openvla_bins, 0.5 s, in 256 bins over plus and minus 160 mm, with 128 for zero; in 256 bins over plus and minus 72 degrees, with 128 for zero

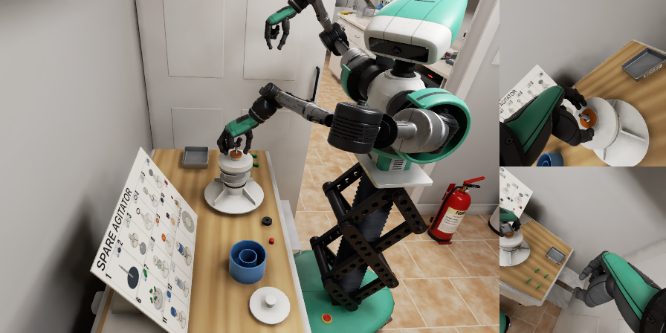R 92 -440 1181, -6 83 56, -99 -1 -10, 7, tips 15 31 124, 15 62 125, 6 44 75, -10 40 66, -21 39 59. L -45 -53 1052, -7 83 55, 99 1 11, 46, tips 15 -16 124, 24 -77 125, 6 -78 125, -10 -40 66, -22 -39 60. Base. Camera 751, 6 -83 -56

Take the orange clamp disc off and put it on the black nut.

128 128 128 128 128 128 20 128 128 128 128 128 128 128 128 128 128 128 128 128 128 128 127 132 131 128 128 128 93 128 128 128 128 134 128 128 133 128 128 128 128 128 128 128 128 128 128
